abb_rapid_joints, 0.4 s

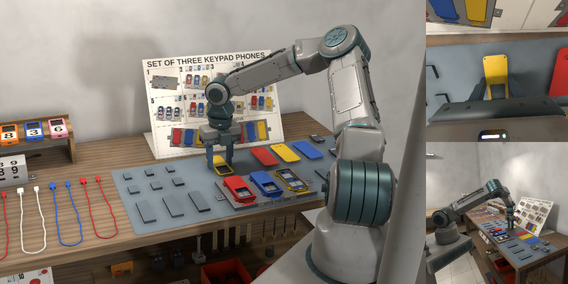R joints -120 -61 -121 95 -60 61 46, 568 -213 14, 0 -1 -100, -46 -89 1, 47. Torso joints 530. Base. Camera -242 778 716, 58 -68 -44, -76 -65 2
MoveAbsJ [-120.3,-61.2,-121.3,94.9,-60.3,60.7,46.4], vmax, fine, tool0;
g_MoveTo 47.4;
Set_torso [530.2];
Set_base [0.0,0.0,0.0];

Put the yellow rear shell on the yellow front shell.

MoveAbsJ [-115.8,-56.8,-118.2,98.8,-57.8,62.0,45.2], vmax, fine, tool0;
g_MoveTo 45.5;
Set_base [0.1,0.0,0.0];
